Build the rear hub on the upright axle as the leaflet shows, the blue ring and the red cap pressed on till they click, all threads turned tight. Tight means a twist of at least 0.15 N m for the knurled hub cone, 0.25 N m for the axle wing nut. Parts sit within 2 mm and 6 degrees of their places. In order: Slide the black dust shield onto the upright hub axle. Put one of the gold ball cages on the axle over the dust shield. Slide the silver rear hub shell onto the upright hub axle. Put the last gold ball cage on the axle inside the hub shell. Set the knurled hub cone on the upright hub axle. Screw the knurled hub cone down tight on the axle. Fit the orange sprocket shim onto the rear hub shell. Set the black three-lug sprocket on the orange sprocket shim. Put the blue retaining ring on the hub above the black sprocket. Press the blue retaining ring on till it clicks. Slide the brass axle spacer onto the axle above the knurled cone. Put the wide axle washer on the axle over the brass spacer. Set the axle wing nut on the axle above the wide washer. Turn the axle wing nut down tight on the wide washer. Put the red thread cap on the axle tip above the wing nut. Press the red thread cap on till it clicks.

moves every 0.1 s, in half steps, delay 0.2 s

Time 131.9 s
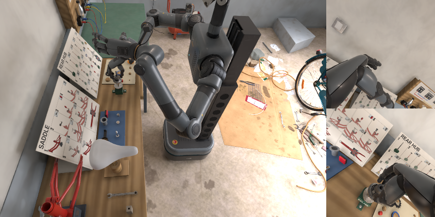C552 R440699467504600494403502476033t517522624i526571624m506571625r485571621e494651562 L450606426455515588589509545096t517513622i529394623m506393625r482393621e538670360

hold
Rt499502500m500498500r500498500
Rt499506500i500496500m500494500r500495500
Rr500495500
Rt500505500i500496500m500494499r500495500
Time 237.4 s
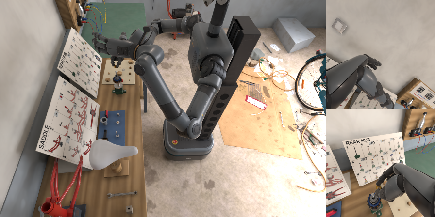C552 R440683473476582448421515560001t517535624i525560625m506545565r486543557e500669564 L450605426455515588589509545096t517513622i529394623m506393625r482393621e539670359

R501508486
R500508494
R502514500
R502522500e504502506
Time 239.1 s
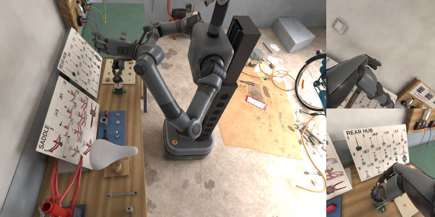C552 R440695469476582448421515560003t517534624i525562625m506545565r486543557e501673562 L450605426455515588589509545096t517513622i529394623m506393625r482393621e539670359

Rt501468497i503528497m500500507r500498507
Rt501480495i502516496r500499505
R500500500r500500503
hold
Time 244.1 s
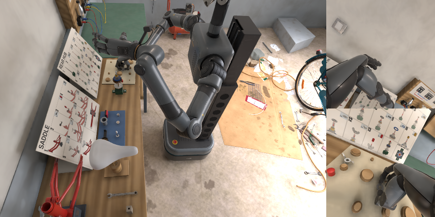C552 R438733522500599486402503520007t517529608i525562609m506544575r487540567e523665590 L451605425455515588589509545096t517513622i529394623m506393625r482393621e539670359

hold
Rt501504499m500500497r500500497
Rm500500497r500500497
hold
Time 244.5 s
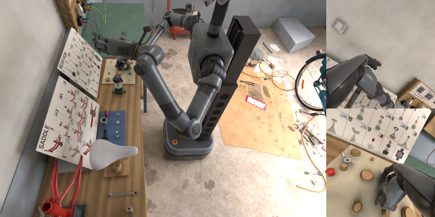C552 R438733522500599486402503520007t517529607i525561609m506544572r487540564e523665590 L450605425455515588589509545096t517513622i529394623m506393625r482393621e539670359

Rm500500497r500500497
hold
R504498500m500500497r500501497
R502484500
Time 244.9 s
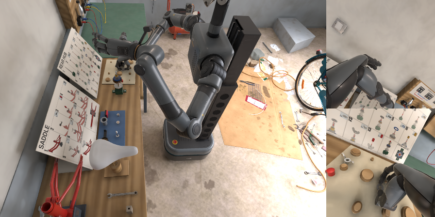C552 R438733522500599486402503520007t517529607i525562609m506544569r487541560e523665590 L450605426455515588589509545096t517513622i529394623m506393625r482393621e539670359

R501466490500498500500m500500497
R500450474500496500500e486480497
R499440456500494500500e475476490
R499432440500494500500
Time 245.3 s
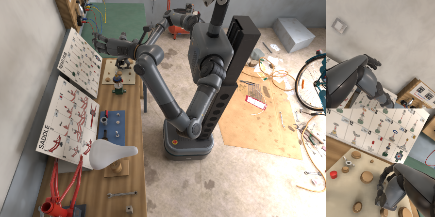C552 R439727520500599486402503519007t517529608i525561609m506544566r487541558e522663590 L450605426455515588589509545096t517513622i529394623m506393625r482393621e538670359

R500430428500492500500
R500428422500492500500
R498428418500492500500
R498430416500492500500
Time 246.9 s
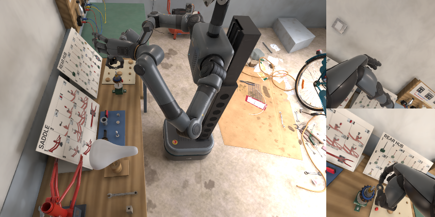C552 R439687472502599486400503503007t517529608i525561609m506544565r487541558e495655562 L450605426455515588589509545096t517513622i529394623m506393625r482393621e539670359

R501506484
R501506482
R501506484
R501506492
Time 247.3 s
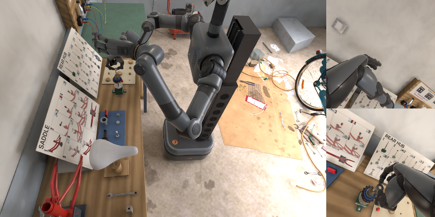C552 R439688469502599486400503503007t517529608i525561609m506544565r487541558e494656560 L450605426455515588589509545096t517513622i529394623m506393625r482393621e539670359

R500506498
R500510500
R502516500
R502522500
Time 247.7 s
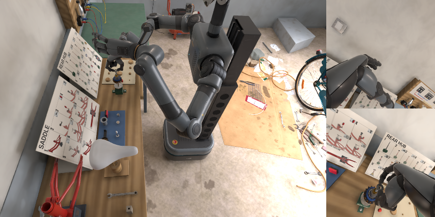C552 R439689468502599486400503503007t517529608i525561609m506544565r487541558e494657559 L450605426455515588589509545096t517513622i529394623m506393625r482393621e539670359

R500524500e502504502
R500522500
R500518500
hold
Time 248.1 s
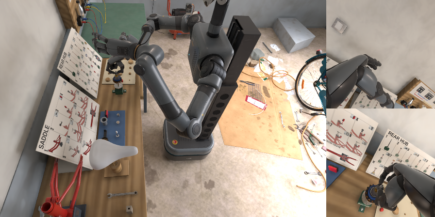C552 R439694468502599486400503503007t517529608i525561609m506544565r487541558e495658560 L450605426455515588589509545096t517513622i529394623m506393625r482393621e539670359

R500502500
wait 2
Rt501502499i500498499
R500498500t500499500i500499500
R500496500i500501500
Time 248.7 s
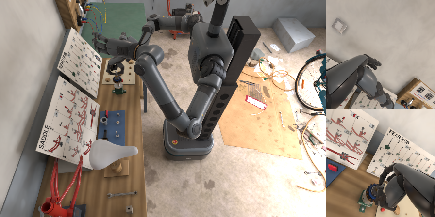C552 R439696468502599486400503503007t517529608i525561609m506544565r487541558e495659560 L450605426455515588589509545096t517513622i529394623m506393625r482393621e539670359

R500496502t500498500i500502500
R501496514498504500500t500497500i500504500m500500501
R502498528496510502500t500492500i501509500m500500505r500499504
R501506534492520503500t500491500i501510500m500500506r500499506
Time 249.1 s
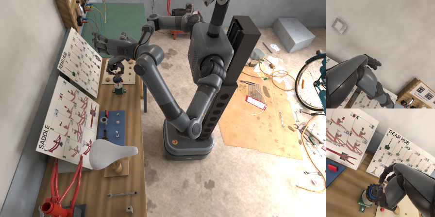C552 R439695468502599486400503504009t517528608i525563609m506544565r487541558e495658561 L450605425455515588589509545096t517513622i529394623m506393625r482393621e539670359

R499514534490526503500m500500506
R500512520492520501500t500497500m500500505r500500504
R499504508r500500503
Rm500500502
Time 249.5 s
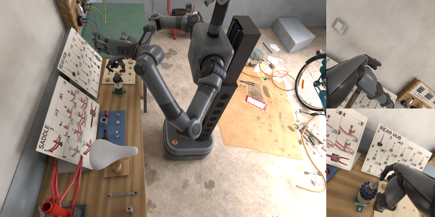C552 R439697475498598480402502518023t517519608i526573609m506544572r487540564e498661565 L450605426455515588589509545096t517513622i529394623m506393625r482393621e539670359

hold
hold
Rt500498503i500504505
Rt500490511i501514513
Rt500478515i502525515
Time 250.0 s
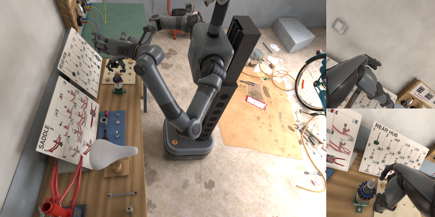C552 R439697475498598479402502520023t517519608i526573609m506544574r487540567e498661565 L450605426455515588589509545096t517513622i529394623m506393625r482393621e539670359

Rt500474511i502526508
Rt500479503
Rt500489499
Rt500495499
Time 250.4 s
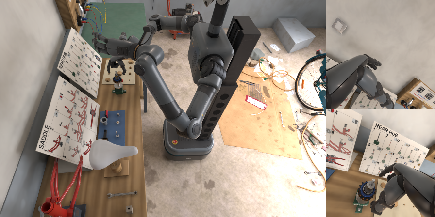C552 R439697475498598479402502520062t517495623i529602625m506544574r487540567e498661565 L450605426455515588589509545096t517513622i529394623m506393625r482393621e539670359

hold
hold
R503500514498506502500t500503501i499494501
R506500531496514504500t500508502i499488501
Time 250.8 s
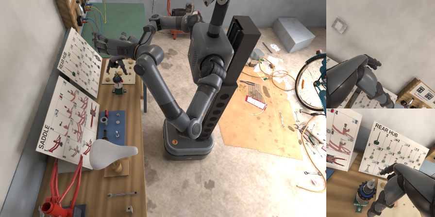C552 R439697475498598479402502520071t517487622i529605624m506544574r487540567e498661565 L450605426455515588589509545096t517513622i529394623m506393625r482393621e539670359

R505510537492524503500t500513502i499486501
R501522534488530505500t500511501i499488500e518514521
R498530528486534505500t500511500i499489500
R494534526488536505500t500509500i499489500
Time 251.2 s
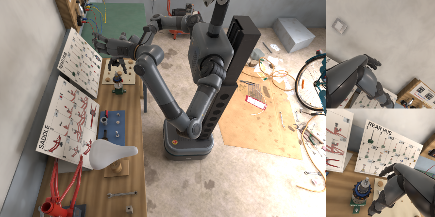C552 R439698481492597475405501532054t517497624i528592625m506544574r487540567e502664570 L450605426455515588589509545096t517513622i529394623m506393625r482393621e539670359

R494536524488536505500t500510500i499489500
R494536520488534505500t500510500i499488500
R493536517488534505500t500509500i499488500
R493538517487536507500t500508500i500494500
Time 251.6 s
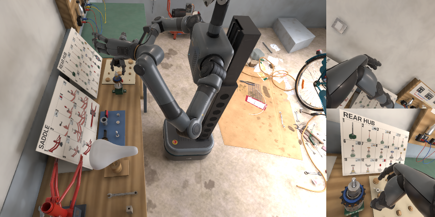C552 R438705486482593469417502556035t517509624i526578625m506544574r487540567e505670570 L450605425455515588589509545096t517513622i529394623m506393625r482393621e539670359

R493540515485536507500t500507500i500494500
R493538515485534507500t500509500e509526489
R491536515488534505500t500502499i500495499e505524486
R491538515488534505500t501513497i499486496m500500498r500500498e507528485
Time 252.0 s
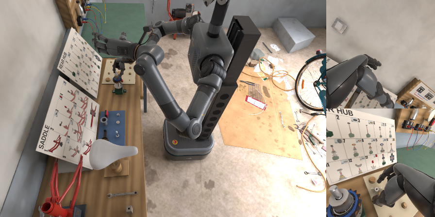C552 R435713490469589466434506575021t517519624i525568625m506544574r487540567e507677568 L450605426455515588589509545096t517513622i529394623m506393625r482393621e539670359

R489536513488534505500t500504500i500501500m500500501r500500501e507530483
R489532513490532505500t500507499i500496499m500500499r500500499e507524483 L500500500
R493520510494520504500t500513497i499491497m500500497r500500498
Rt499499501i500504501m500500501r500500501
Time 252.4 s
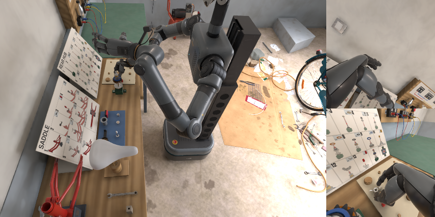C552 R433721493458584467455512588008t517528623i525561624m506544574r487540566e509682565 L450605426455515588589509545096t517513622i529394623m506393625r482393621e539670359

Rm500500502r500500501
Rt500492502r500500502
R500502500
R498510498498500500500
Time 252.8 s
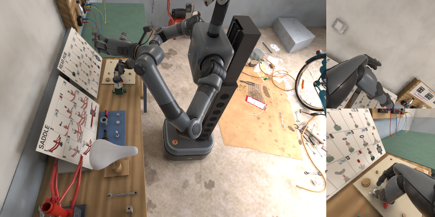C552 R432723494455583468460513591009t516529624i525564625m506544575r487540566e509683564 L450606426455515588589509545096t517513622i529394623m506393625r482393621e539670359

R496520498
R494524496
R494526496
R494522496
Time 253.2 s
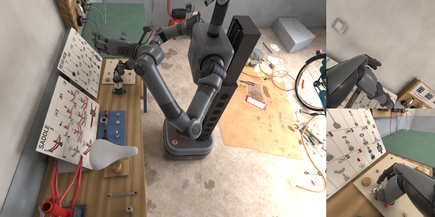C552 R431726494455583467460514591011t517527624i525566625m506544575r487540567e509684563 L450606426455515588589509545096t517513622i529394623m506393625r482393621e539670359

R496516496
R498508498
hold
hold
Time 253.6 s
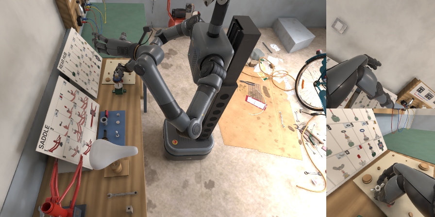C552 R430729493455583468460514591011t517527624i525565625m506544575r487540567e509685562 L450605426455515588589509545096t517513622i529394623m506393625r482393621e539670359

Ri500501500
hold
R500502500
R500498500
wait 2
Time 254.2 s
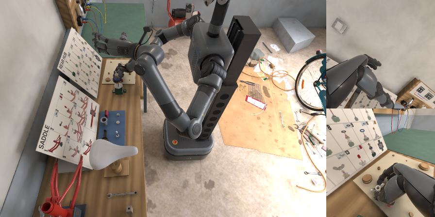C552 R430729493455583467460514591012t517527624i525566625m506544575r487540567e509685562 L450606426455515588589509545096t517513622i529394623m506393625r482393621e539670359

hold
Rt500503500i500498500
Rt500505500i500496500
Ri500495500
Rt500504500i500495500 L500500502
Rt500504500i500495500
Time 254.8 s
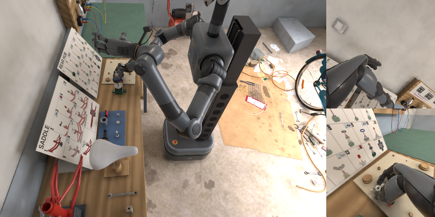C552 R430729493455583467460514591007t517530624i525564625m506544575r487540567e509685562 L450606426455515588589509545096t517513622i529394623m506393625r482393621e539670359

Rt500504500i500495500
Rt500502499i500498499
Rt501505498i500494498m500500498r500500498
Rt501507498i500493497m500500497r500500497 L500500498
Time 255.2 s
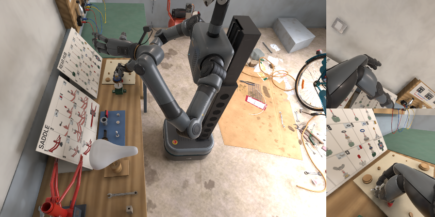C552 R430729493455583467460514591003t517532624i525561626m506544575r487540567e509685562 L450606426455515588589509545096t517513622i529394623m506393625r482393621e539670359

hold
Rm500500497r500500497
Rt501507498m500500497r500500497
Rm500500497r500500497
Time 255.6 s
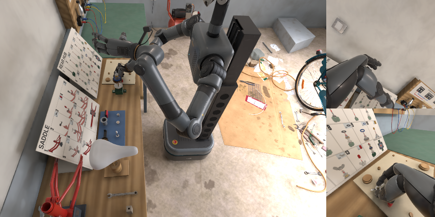C552 R430729493455583467460514591002t517533623i525559625m506544572r487540564e509685562 L450606426455515588589509545096t517513622i529394623m506393625r482393621e539670359

R500498500m500500497r500500497
R500486500
R500470500498498500500m500500497r500501497
R500454496498490500500e493478515
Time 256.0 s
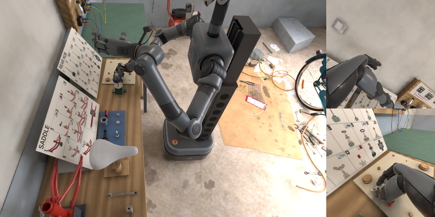C552 R430729493455583467460514591002t516533623i525559624m506544568r487540560e509685562 L450606426455515588589509545096t517513622i529394623m506393625r482393621e539670359

R503444492500484500500e490472521
R507430487500478500500i500498500m500501498r500501499e490470521
R511424483500474500500t499496502i500504502m500500509r500499509e492470521
R507448488500482500500t499498502i500502502
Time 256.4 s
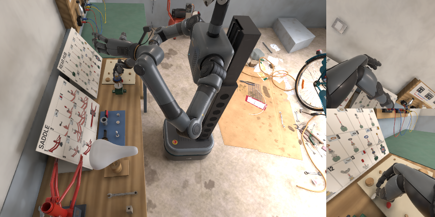C552 R431718491458583463452514587000t518539622i524554623m506544566r487541558e508680566 L450606426455515588589509545096t517513622i529394623m506393625r482393621e539670359

R502480496t499500502i500500502
Rt500504501i500497501
Rt500505500i499495500
R500500500t501503499i500497499
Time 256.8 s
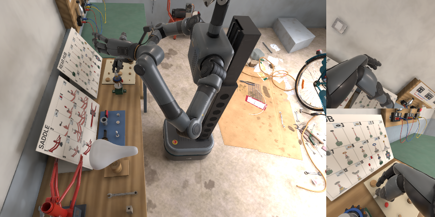C552 R432709489462583459444514581000t517537624i524556625m506544575r487540567e507677568 L450606426455515588589509545096t517513622i529394623m506393625r482393621e538670359

R496498500506492500500t500497500i500503500
R492498499514480501500t500483501i502516501
R488500499518472501500t500473500i502524500
R486500499520470502500t500474499i502525499
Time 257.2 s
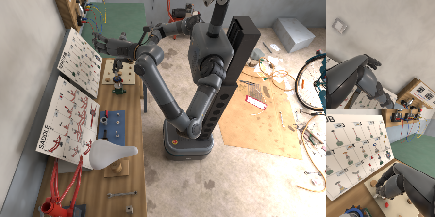C552 R432709489463584460440512579000t517538624i524555625m506544575r487540567e506676568 L450606426455515588589509545096t517513622i529394623m506393625r482393621e538670359

R486502497520470502500t500483499
R486502497518470499500
R486504499520470500500i500503500
R488504499520470502500e492476505
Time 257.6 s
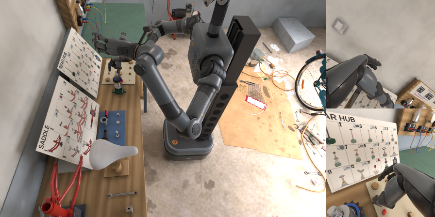C552 R429710489471589465424500565035t517511624i527581625m506544575r487540567e505672569 L450606426455515588589509545096t517513622i529394623m506393625r482393621e538670359

R488504497518470501500e494478506
R488504497518472501500e494480504
R488506497520472502500
R490508497520470502500
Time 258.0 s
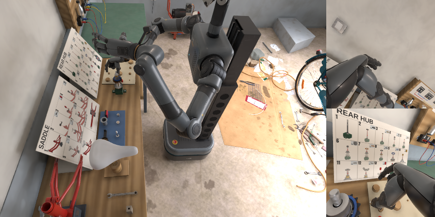C552 R426711488477594473412492546038t517509624i527583625m506544575r487540567e503667570 L450606426455515588589509545096t517513622i529394623m506393625r482393621e538670359

R490508497518470501500
R490508497518472501500
R492508497518472501500
R492508497520470502500
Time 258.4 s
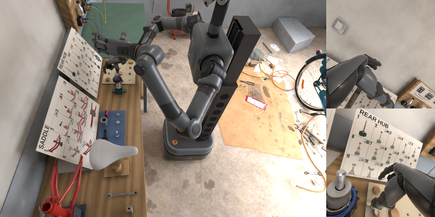C552 R424712488481597482404485524038t517509624i527583625m506544575r487540567e502665570 L450606426455515588589509545096t517513622i529394623m506393625r482393621e538670359

R492510499520470500500
R494512498518470499500
R498516498514476501500
R500524500510484501500e498494500
